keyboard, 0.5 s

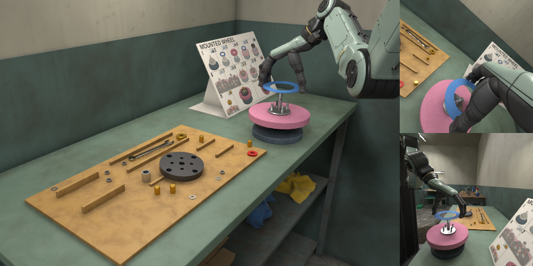R 259 318 1089, -1 100 1, -80 -2 60, 115, tips 20 -16 146, 27 121 150, 5 123 150, -17 117 145. Base. Camera 493, 0 41 91, 100 0 0

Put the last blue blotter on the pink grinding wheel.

> a1 f37 w2 k1 j1 x1
